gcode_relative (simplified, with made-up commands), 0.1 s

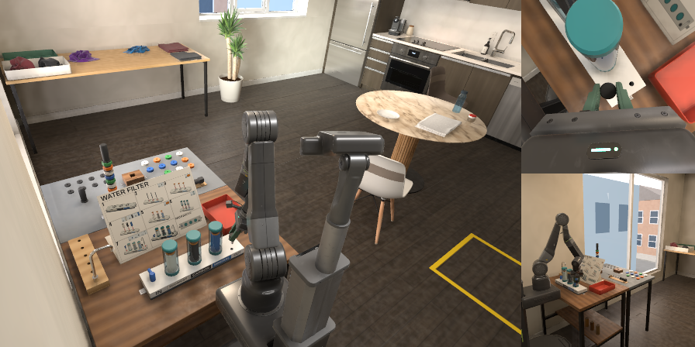R 366 -59 122, 18 38 -91, 90 -44 0, 28. Base. Camera -510 480 1141, 66 -50 -56, -55 -83 8

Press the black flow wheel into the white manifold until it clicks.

G91 G1 X-0.1 Y0.1 Z-6.8 A0.0 B0.0 C0.0 S15.9
